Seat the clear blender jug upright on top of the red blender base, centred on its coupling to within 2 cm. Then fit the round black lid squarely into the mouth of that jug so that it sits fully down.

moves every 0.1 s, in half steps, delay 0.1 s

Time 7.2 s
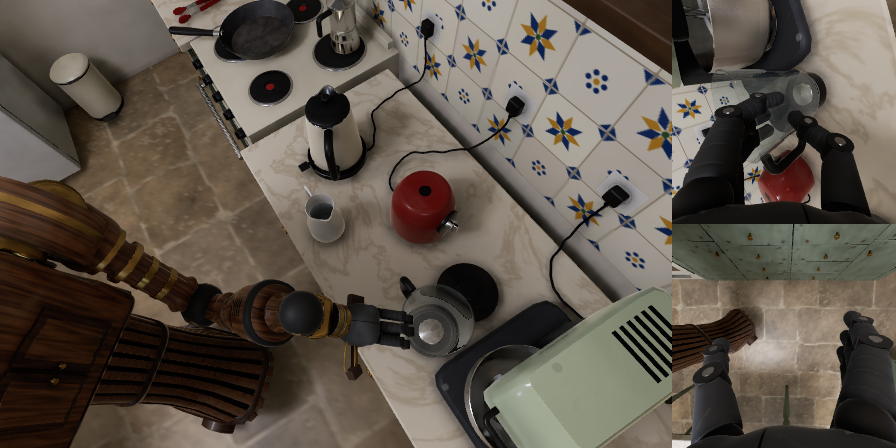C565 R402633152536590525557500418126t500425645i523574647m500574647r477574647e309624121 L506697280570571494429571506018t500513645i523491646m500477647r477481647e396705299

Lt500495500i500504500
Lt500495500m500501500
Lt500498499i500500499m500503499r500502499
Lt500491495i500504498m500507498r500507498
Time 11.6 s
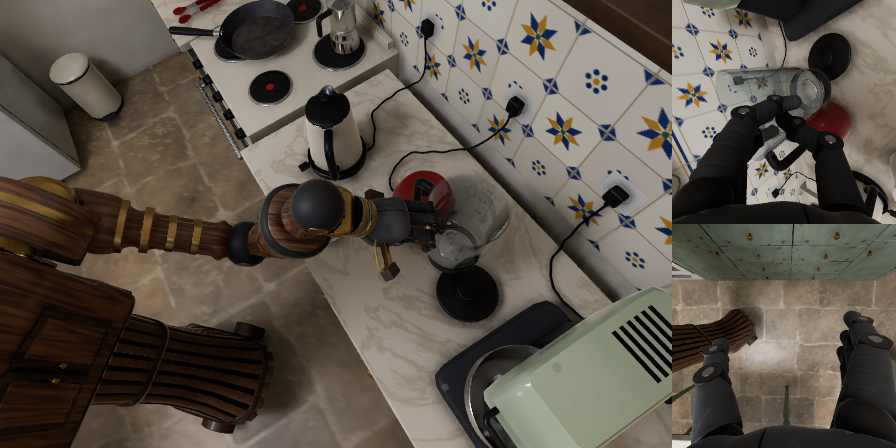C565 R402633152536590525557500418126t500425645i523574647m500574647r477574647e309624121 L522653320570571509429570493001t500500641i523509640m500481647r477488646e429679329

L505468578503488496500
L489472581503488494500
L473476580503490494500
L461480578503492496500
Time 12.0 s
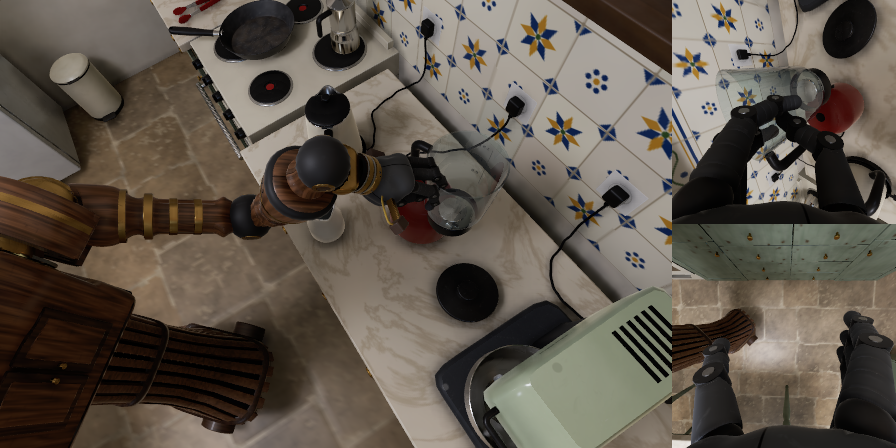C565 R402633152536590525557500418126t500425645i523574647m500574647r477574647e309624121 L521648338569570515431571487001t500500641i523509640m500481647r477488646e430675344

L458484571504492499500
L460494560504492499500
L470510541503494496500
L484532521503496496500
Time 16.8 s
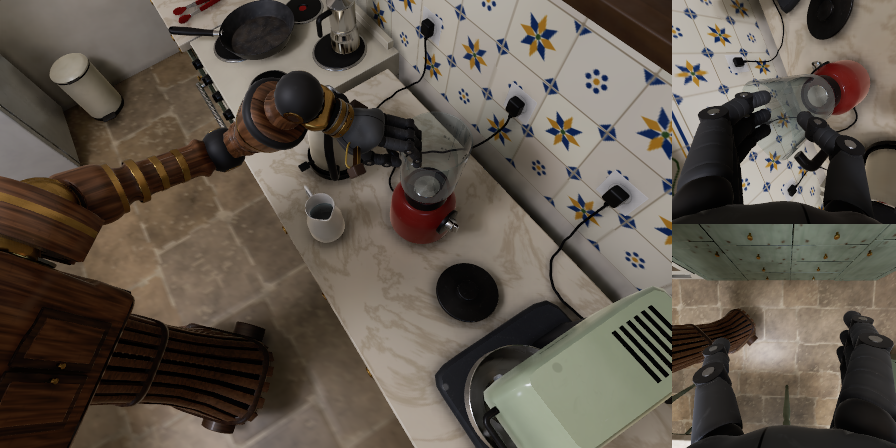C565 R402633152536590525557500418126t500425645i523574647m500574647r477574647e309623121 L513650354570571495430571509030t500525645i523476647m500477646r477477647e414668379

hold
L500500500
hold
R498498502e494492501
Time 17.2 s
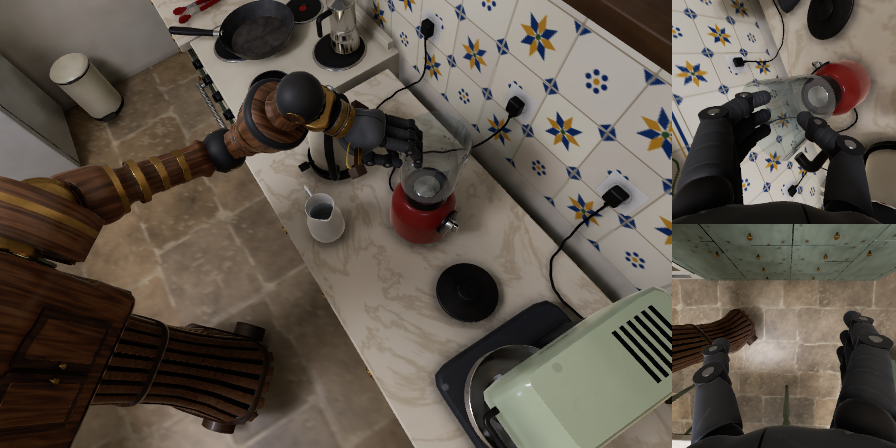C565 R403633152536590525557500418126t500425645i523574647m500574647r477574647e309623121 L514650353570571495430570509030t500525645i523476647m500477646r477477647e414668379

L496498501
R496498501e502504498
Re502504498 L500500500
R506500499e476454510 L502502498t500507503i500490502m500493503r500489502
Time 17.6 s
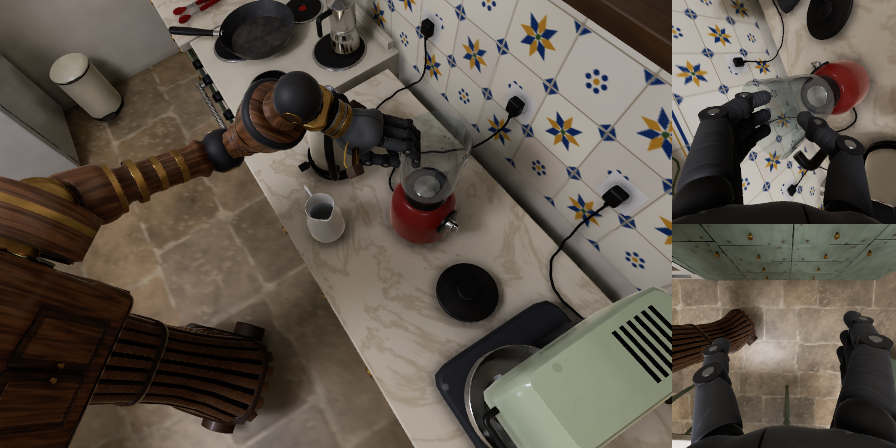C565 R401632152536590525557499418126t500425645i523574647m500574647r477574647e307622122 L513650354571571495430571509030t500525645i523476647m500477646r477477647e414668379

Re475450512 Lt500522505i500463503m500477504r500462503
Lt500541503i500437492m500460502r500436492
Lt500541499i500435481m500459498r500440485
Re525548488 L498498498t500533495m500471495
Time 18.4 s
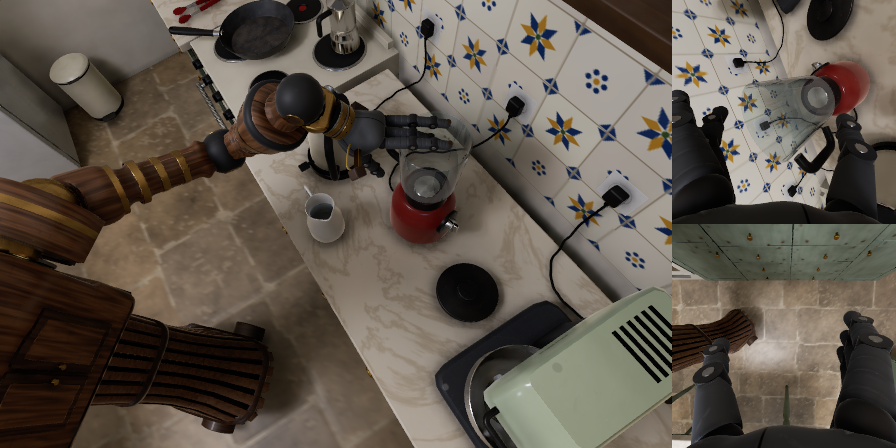C565 R402633152536590525557500418126t500425645i523574647m500574647r477574647e308622122 L513650353570571495430570509126t500574645i523399631m500426647r477401632e414668379

L487490504t500489500m500512500
Re498496502 L482480501498498500500t500489500m500512500
L475474493496494499500t500490500m500511500
L471474480492490500500t500492499m500511499
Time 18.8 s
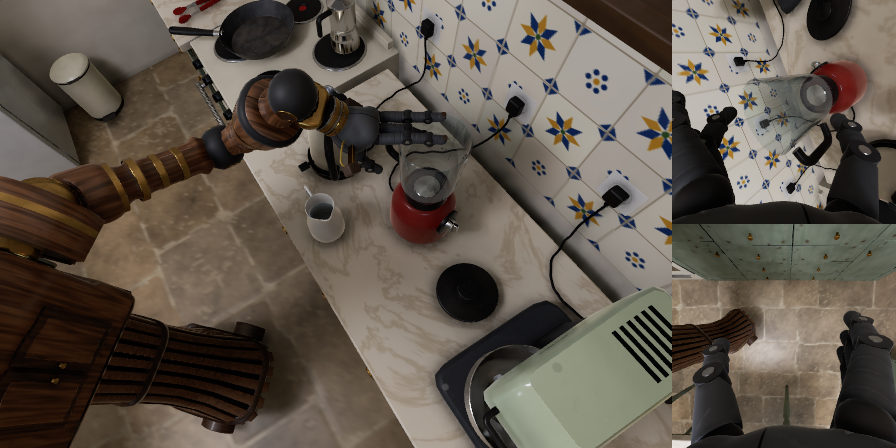C565 R402633152536590525557500418126t500425645i523574647m500574647r477574647e308622122 L510647353571570496430571506106t500563646i523398629m500439647r477398630e414667381

L482490464485484501500m500511500
L498510449481478503500t500494500m500511500
L512526437479474502500t500493500m500512500
L521532431479472502500t500492500m500505500
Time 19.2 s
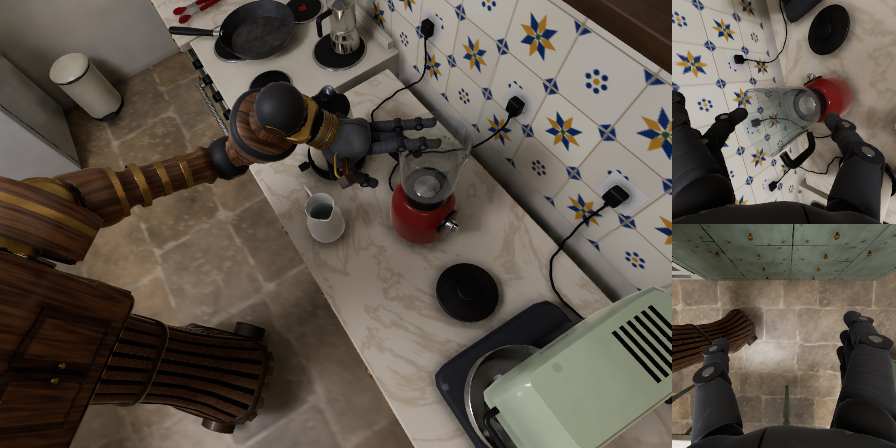C565 R402633152536590525557499418126t500425645i523574647m500574647r477574647e307622122 L508647345571571497429570489089t500557645i523398629m500451647r477398630e417670375

L526532430479470504500t500491500m500505500
L529526432477470504500t500491500m500504500
L535520435477472502500t500491500
L540520438479472502500t500499500i500501501m500507500
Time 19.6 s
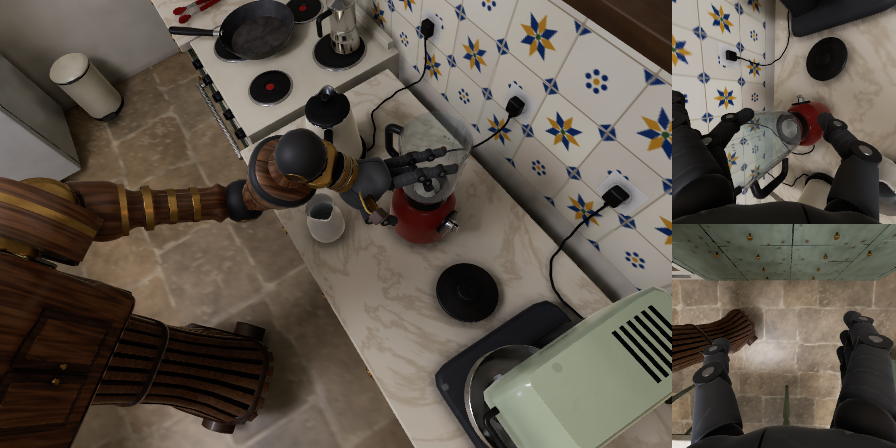C565 R402633152536590525558500418126t500425645i523574647m500574647r477574647e308621122 L515654328569572500434563459071t500547645i523398629m500458647r477398630e426680346

R498498502 L546516441479472502500t500490500i500502502m500521497r500502502
L551516445477472502500t500498500i500499500m500499500r500499499
Re522534494 L552522451478472500500t500498499
L549532458478470500500t500500499m500490501
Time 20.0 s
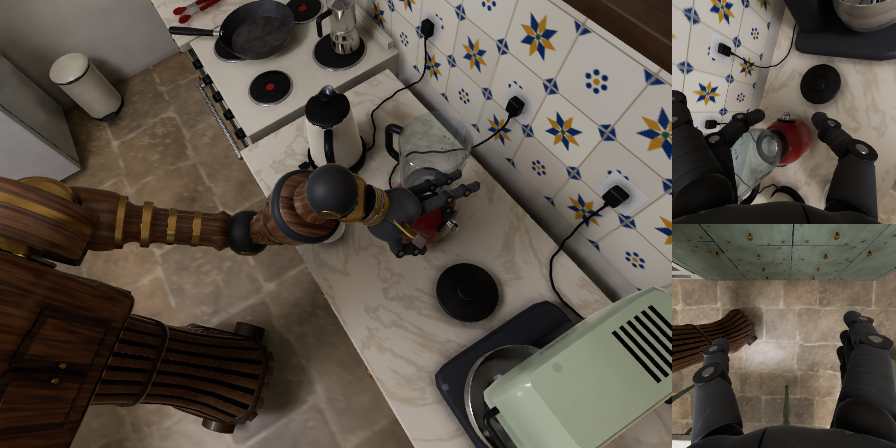C565 R402633152536590524557499418126t500425645i523574647m500574647r477574647e308622122 L525658318568574502443554438058t500543645i523397629m500467646r477399631e429679332

L545544468477470502500m500495500
L541552479477472502500
L534560490478472500500
Re498494502 L533566496478472500500
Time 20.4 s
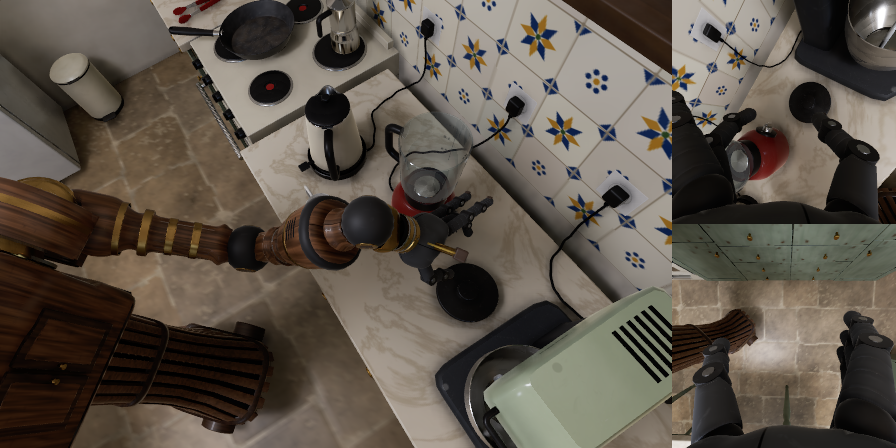C565 R402633152536590525557500418126t500425645i523574647m500574647r477574647e310626121 L536670311566575505461539417065t500542645i523397629m500459646r477399630e431678322

Re478466506 L533572496477472502500
L533572496479470502500
L533572496479470502500
L534570494477472502500
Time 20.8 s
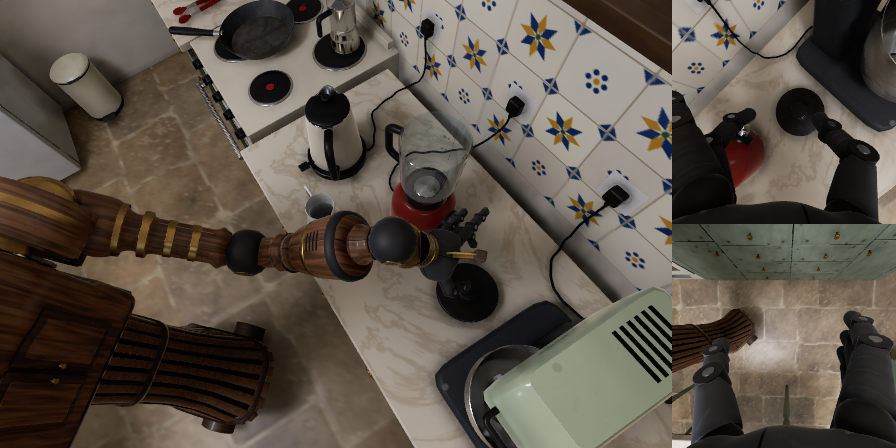C565 R402633152536590525557500418126t500425645i523574647m500574647r477574647e307621122 L544686310563577506481523405065t500542645i523397629m500459646r477399630e430678320

L532570492477472502500
L530568493478472500500
Re504508499 L521564496480474500500
L510556500484478501500
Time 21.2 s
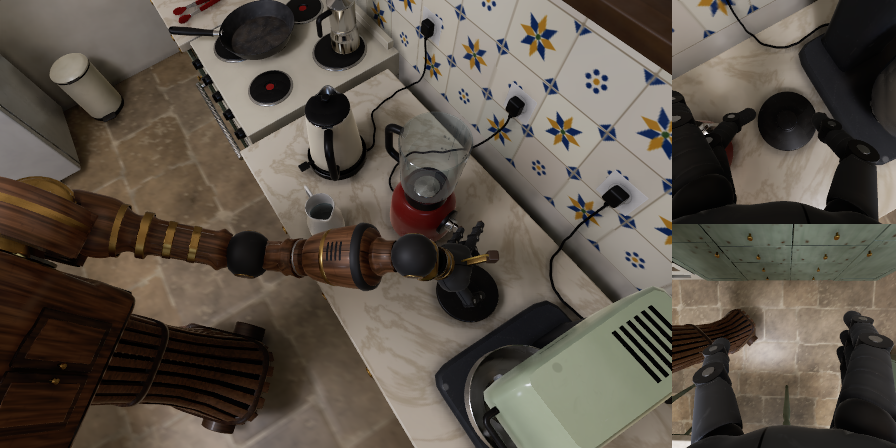C565 R402633152536590525557500418126t500425645i523574647m500574647r477574647e308621122 L550702309561579506501507400065t500542645i523397629m500459646r477399630e432675318

Re522536494 L502540500488486500500
R496498501e498498500 L498524502492490500500
Re485476503
Re473450511 L502502502
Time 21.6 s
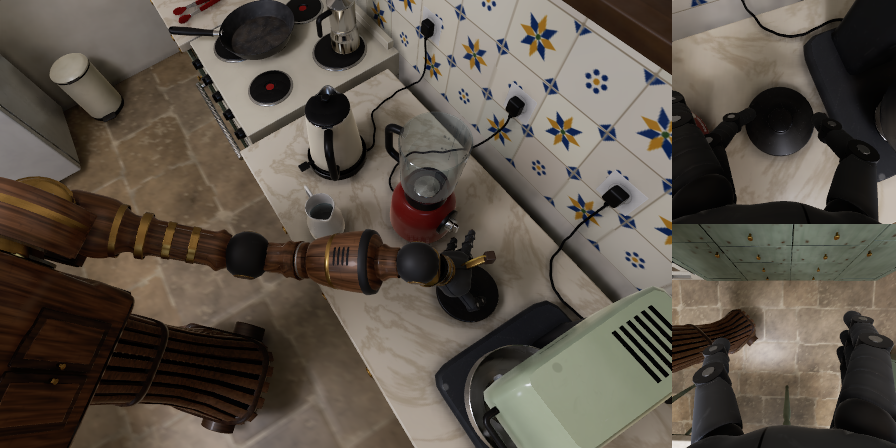C565 R401633152536590524557499418126t500425645i523574647m500574647r477574647e307621122 L550708308560580506510500400065t500542645i523397629m500459646r477399630e432675318

Re478456510
hold
hold
hold
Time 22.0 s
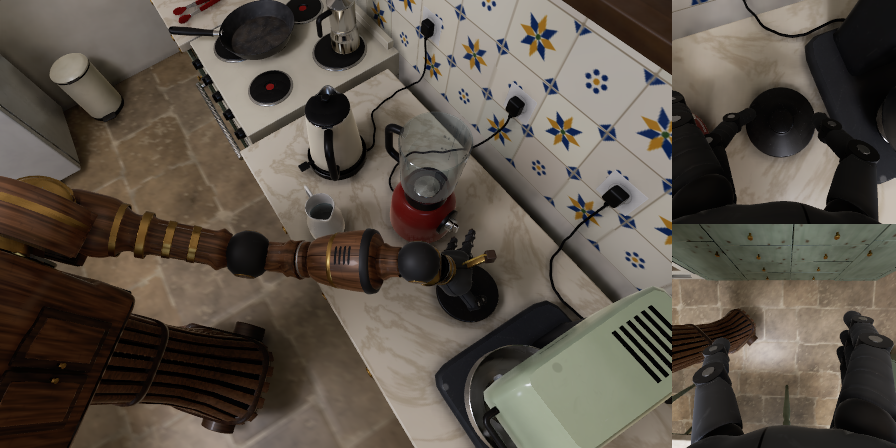C565 R402633152536590525558500418126t500425645i523574647m500574647r477574647e305616123 L551709309560580506510500400065t500542645i523397629m500459646r477399630e432675318

Re522548490
hold
R500500500
L500506500
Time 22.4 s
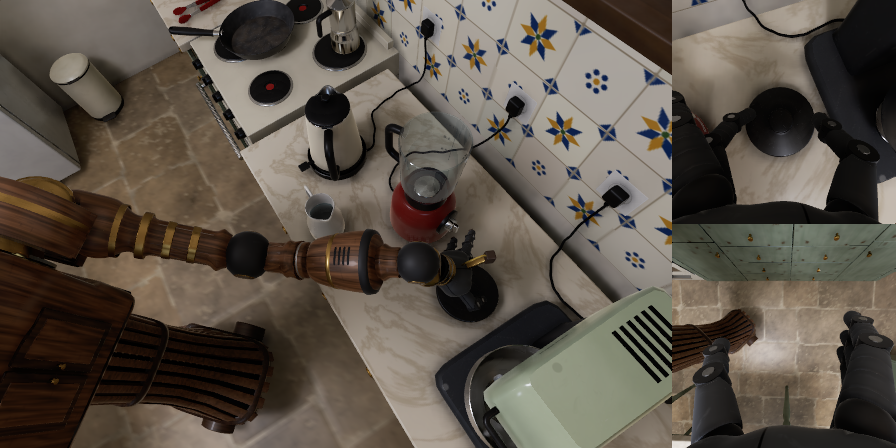C565 R402633152536590525557500418126t500425645i523574647m500574647r477574647e308622122 L551708308560580506509500400065t500542645i523397629m500459646r477399630e432675318

L498516502
L496532501
L494550501
L494562501
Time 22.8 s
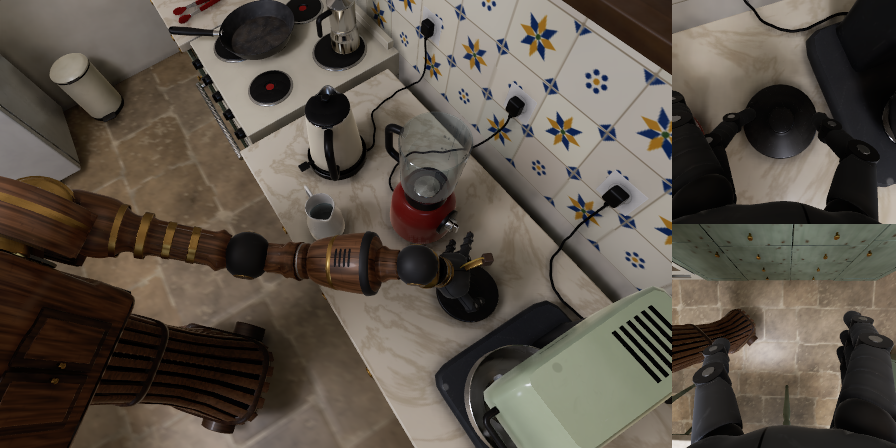C565 R402633152536590525557500418126t500425645i523574647m500574647r477574647e307621122 L550715309560580506509500400065t500542645i523397629m500459646r477399630e431677318

L496562501
L498554502
L498538502
L498528502t500491500m500508500
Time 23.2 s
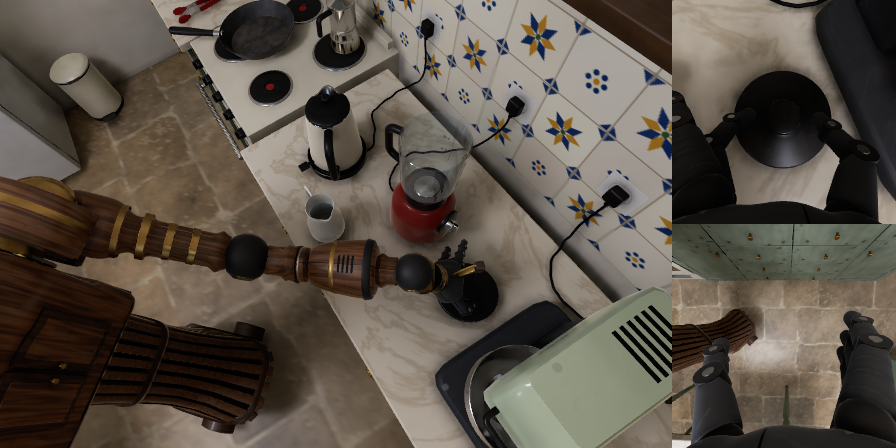C565 R402633152536590525558500418126t500425645i523574647m500574647r477574647e308621122 L549727309560580506510500400065t500542645i523397629m500459646r477399630e430679318

Re511518496 L498524498t500488500m500512500
R500500500e502504498 L501518496t500488500m500512500
Lt500499500i500501501m500501500
Lt500493499i500502502m500513497r500500499
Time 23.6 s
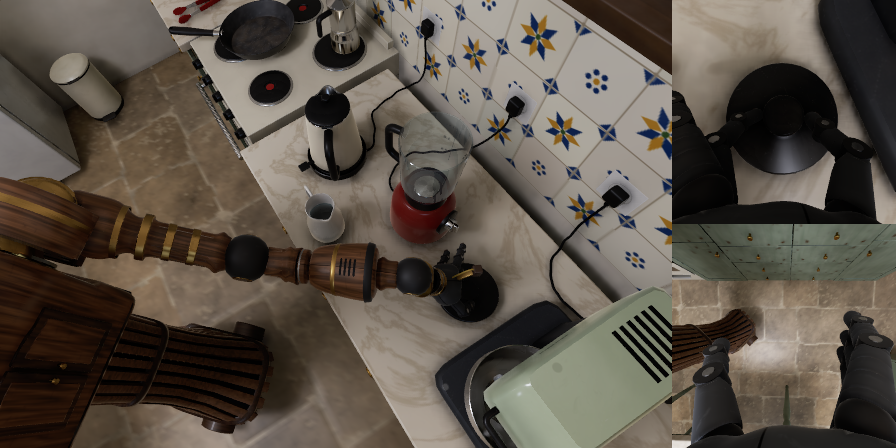C565 R402633152536590525557500418126t500425645i523574647m500574647r477574647e309623121 L550731309560580506509500400048t500533645i523397629m500468647r477399630e430679317

Re504506499 Lt500482495i500505504m500530490r500503502
Re493488503 Lt500471490i500507506m500542481r500505504
Li500506505m500540482r500506504
Lt500470490i500506505m500541482r500504503
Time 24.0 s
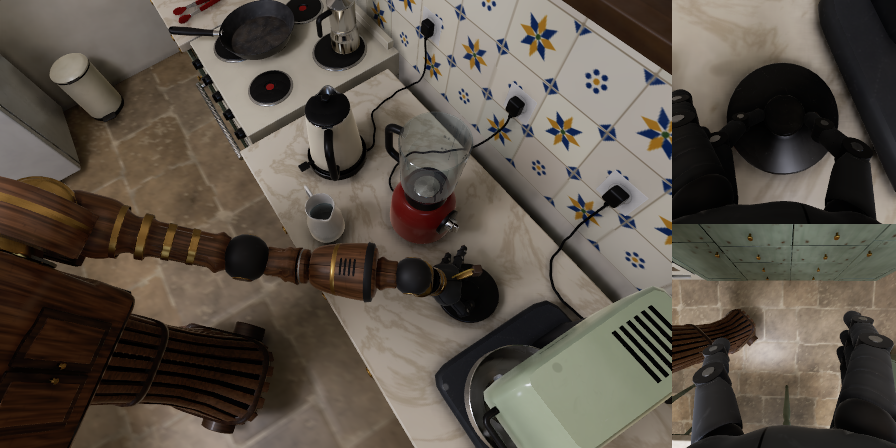C565 R402633152536590525557500418126t500425645i523574647m500574647r477574647e308621122 L549731309560580506509500400044t500532644i523403634m500470646r477407637e430679317

Li500506505r500503502
Li500506505
R500500500
L502500502
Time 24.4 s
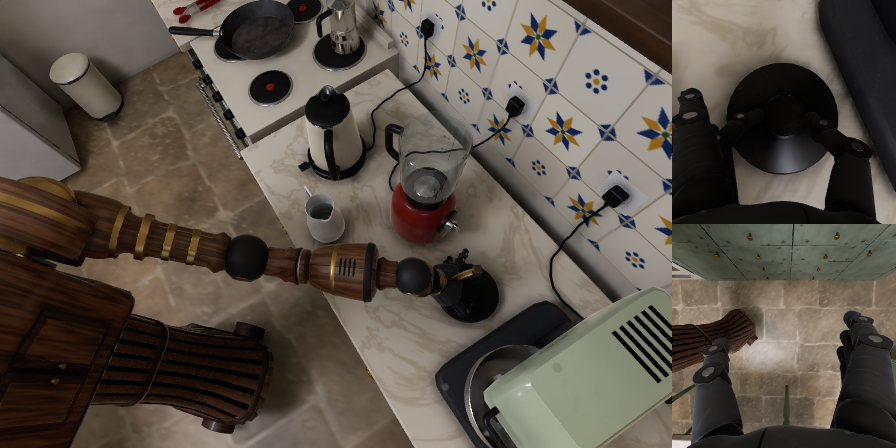C565 R402633152536590525557500418126t500425645i523574647m500574647r477574647e308621122 L549731309560580506509500400044t500532644i523409639m500470646r477413641e430679317

hold
hold
hold
L500490502i500499499r500498498
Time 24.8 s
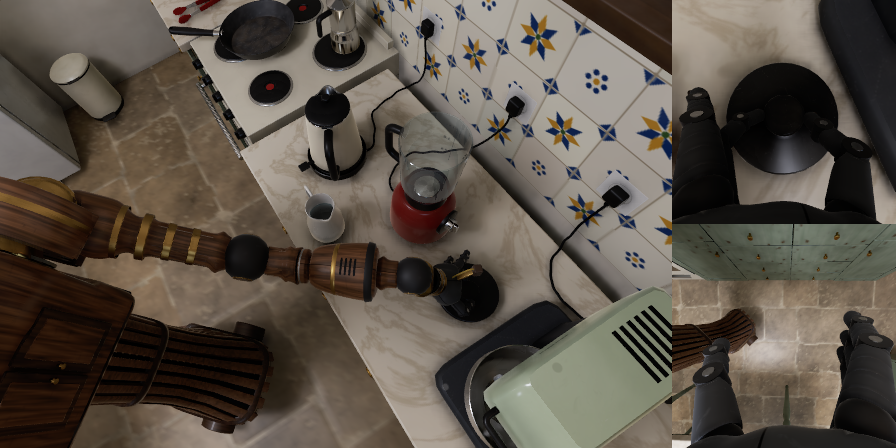C565 R402633152536590525557500418126t500425645i523574647m500574647r477574647e308622122 L550731309560580506509500400044t500532644i523412641m500470646r477414642e430678317

L500476502
L500458500
Re496494501 L498444500
L498436500
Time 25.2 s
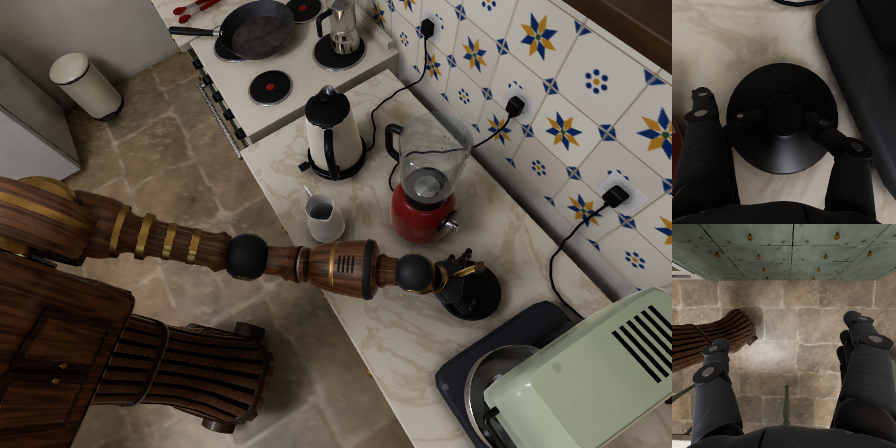C565 R402633152536590525557500418126t500425645i523574647m500574647r477574647e308622122 L550723309560580506509500400044t500532644i523416643m500470646r477416643e430679318

L500438500
L500452500
L500470500
L500486500
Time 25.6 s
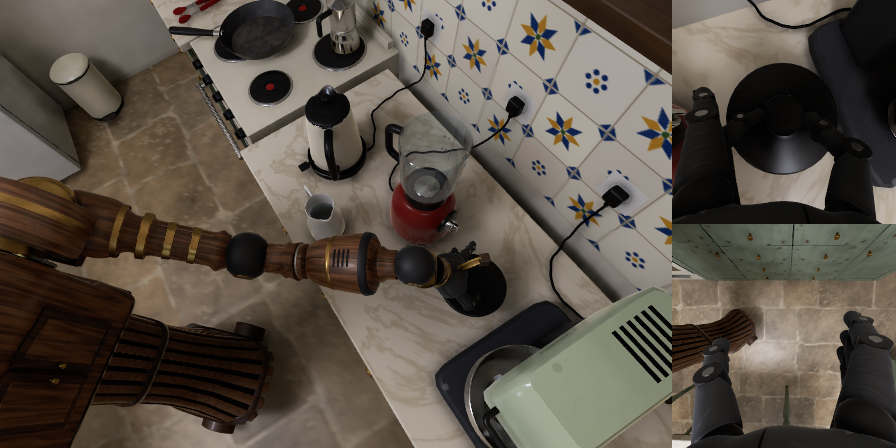C565 R402633152536590525557500418126t500425645i523574647m500574647r477574647e308622122 L550713309560580506509500400044t500532644i523416643m500470646r477416643e431678318

R498498502
hold
R498498500 L498496500
R504500501e478456510 L502500502
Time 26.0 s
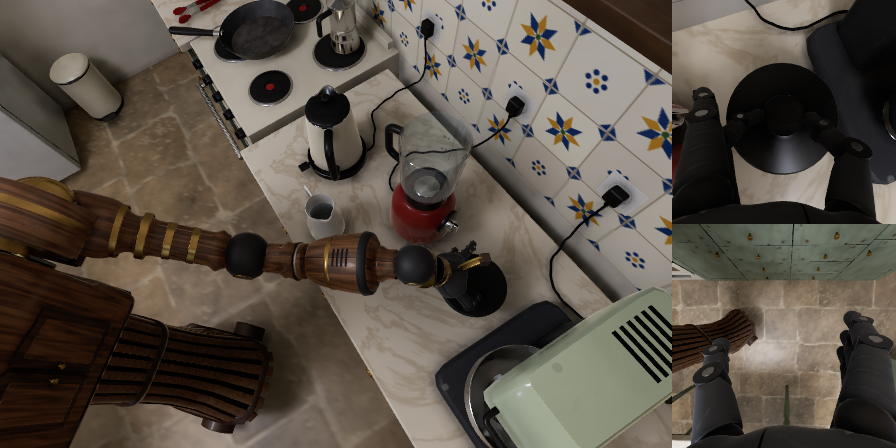C565 R401633152536590525557499418126t500425645i523574647m500574647r477574647e307622122 L549712309560580506509500400044t500532644i523416643m500470646r477416643e430678318

Re478454510
hold
hold
hold
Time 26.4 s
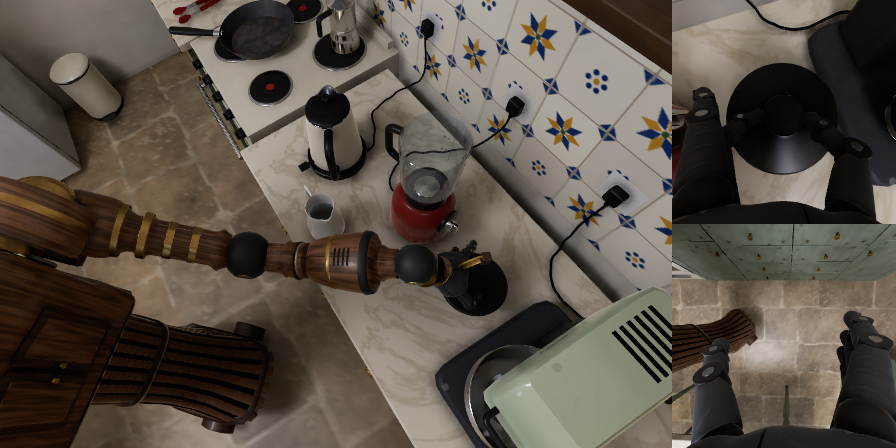C565 R402633152536590525558500418126t500425645i523574647m500574647r477574647e305616123 L550712309560580506510500400044t500532644i523416643m500470646r477416643e431678318

Re522546490
hold
L500500498
L500492500
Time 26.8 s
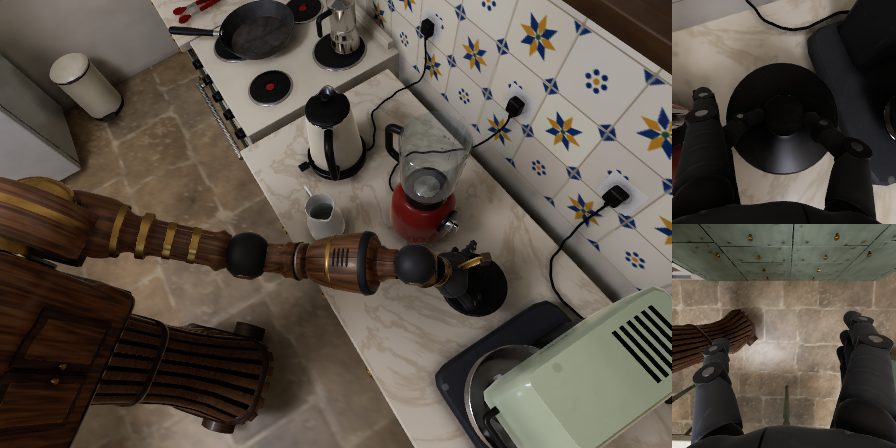C565 R402633152536590525557500418126t500425645i523574647m500574647r477574647e308622122 L550712309560580506509500400044t500532644i523416643m500470646r477416643e431678318

L498478502
L498458502500502500500
L498436500500504500500
R500500498 L500418500500506500500
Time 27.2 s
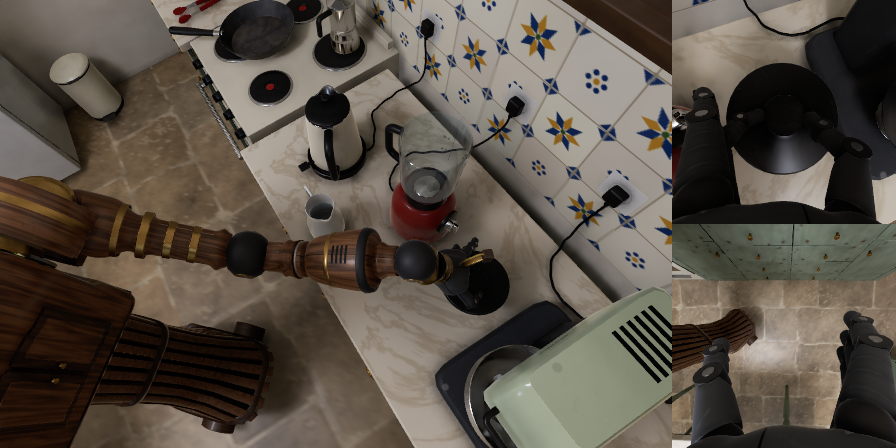C565 R402633152536590525557500418126t500425645i523574647m500574647r477574647e308622122 L549706309560580505508500400044t500532644i523416643m500470646r477416643e431677318

L498404502500506500500
L498394502500506500500
L498392502500506500500
L498392502500506500500
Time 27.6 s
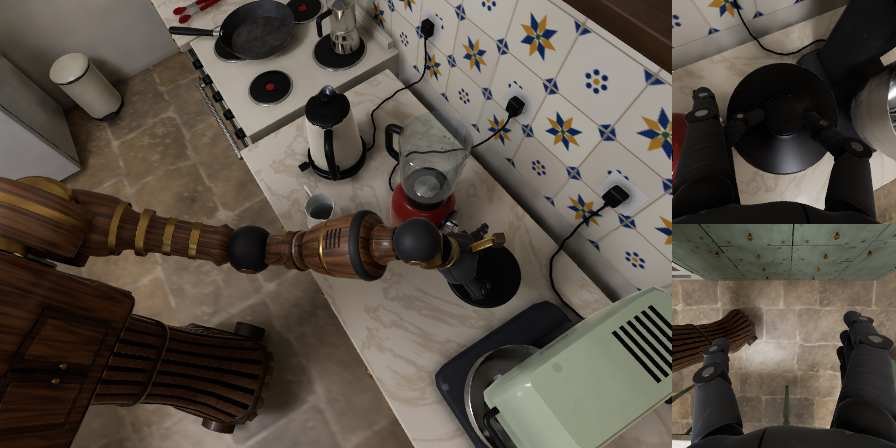C565 R402633152536590525557500418126t500425645i523574647m500574647r477574647e307621122 L549682309560580502503500400044t500532644i523416643m500470646r477416643e436669319

Re502504498 L498394502500506500500
L495392503500506500500
L495392503500506500500
Re511518496 L497396507500506500500
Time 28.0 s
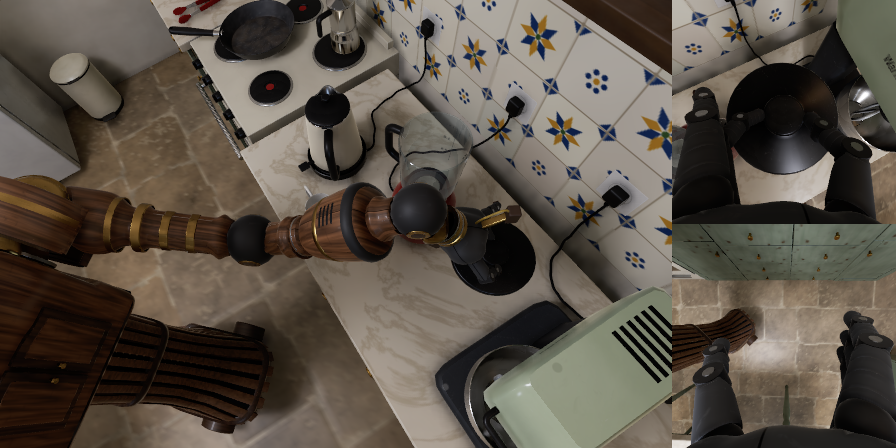C565 R402633152536590525557500418126t500425645i523574647m500574647r477574647e308622121 L548659310560580500499500400044t500532644i523416643m500470646r477416643e440657319

Re502506498 L492400519500506500500
L486408540500506500500
L479422565
L474444585
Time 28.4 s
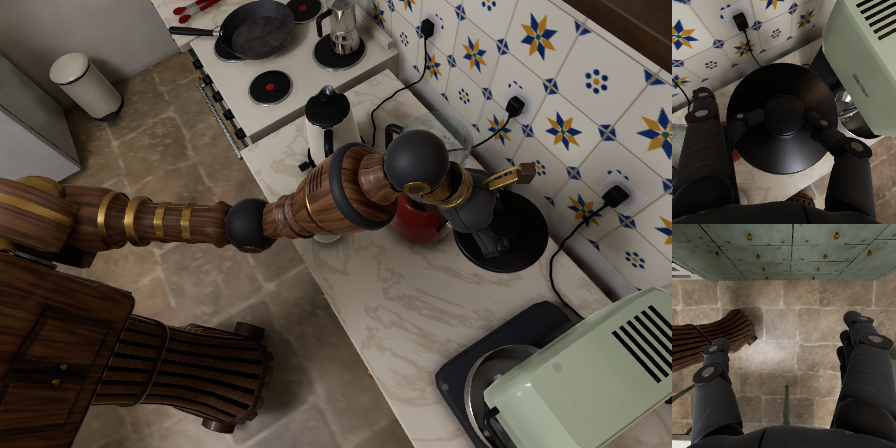C565 R402633151536590525557500418126t500425645i523574647m500574647r477574647e308623121 L546639318560580497495501400044t500532644i523416643m500470646r477416643e444646324

Re506508499 L472466596
Re493488503 L470484602
L470494602
L468496602
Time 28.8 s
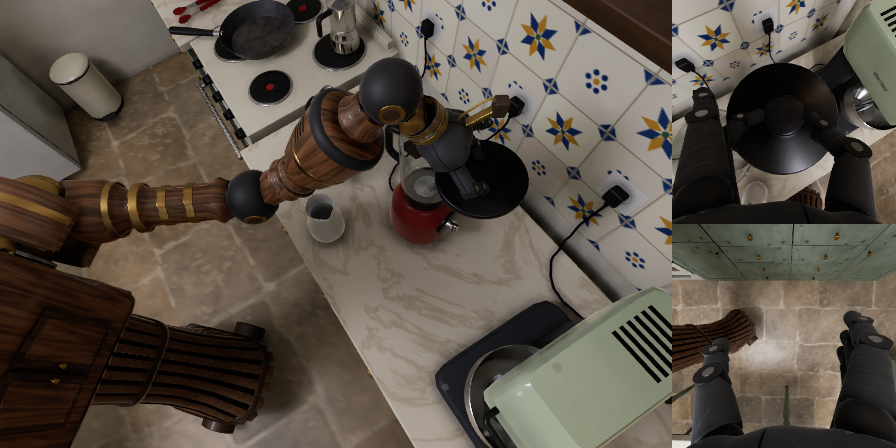C565 R402633152536590525557500418126t500425645i523574647m500574647r477574647e308622121 L540634337560580497495500400044t500532644i523416643m500470646r477416643e443647335

L465496599
L461500588
Re502502498 L460502570500504502500
L466506549500506502500
